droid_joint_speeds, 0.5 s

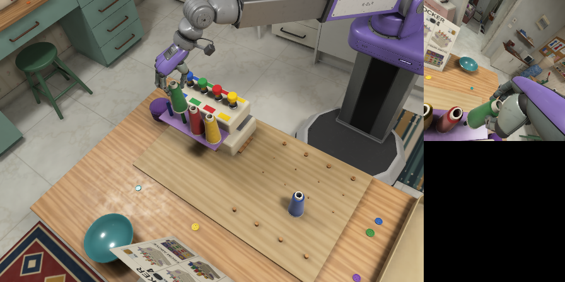R joints 25 106 261 1 -67 -2, 822 -338 328, 1 -1 -100, 92 -40 2, 28, tips 14 28 122, 23 71 122, 6 70 124, -8 29 64, -17 31 57. Torso joints 693. Base. Camera 1230 266 1037, -37 -45 -81, -65 75 -11

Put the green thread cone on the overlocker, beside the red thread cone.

[0.00, -0.03, -0.013, -0.01, 0.06, 0.00, 0.86, 0.000, 0.000, 0.000, 0.000, 0.000, 0.000, 0.000, 0.000, 0.000, 0.000, 0.000, 0.000, 0.000, 0.000, 0.000, 0.000, 0.000, 0.000, 0.000]
